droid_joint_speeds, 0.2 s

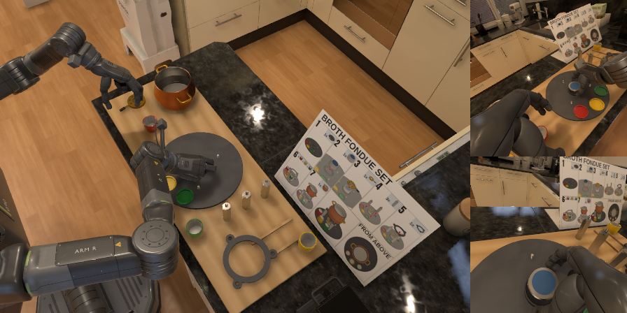R joints 82 24 -104 96 35 -76 135, 552 -57 50, 27 31 -91, 77 -64 1, 70, tips 15 4 125, 24 89 125, 6 89 125, -10 40 66, -21 39 59. L joints 49 44 -27 115 73 -88 37, 436 157 215, -18 -35 -92, -94 34 6, 66, tips 15 -7 124, 23 -87 126, 6 -88 125, -10 -41 66, -21 -39 60. Torso joints 387. Base. Camera 310 -640 1074, 30 45 -84, 84 -55 0

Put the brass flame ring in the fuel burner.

[-0.01, 0.00, 0.00, -0.01, -0.01, 0.01, 0.00, 0.27, 0.000, 0.000, 0.000, 0.000, 0.000, 0.000, 0.000, 0.000, 0.000, 0.000, 0.000, 0.000, 0.000, 0.000, 0.000, 0.37, 0.05, -0.62, -0.47, 0.52, 0.06, -1.07, 0.32, 0.000, 0.000, 0.000, 0.000, 0.000, 0.000, 0.000, 0.000, 0.000, 0.000, 0.000, 0.000, 0.000, 0.000, 0.000, 0.005, 0.000, 0.000, 0.00]
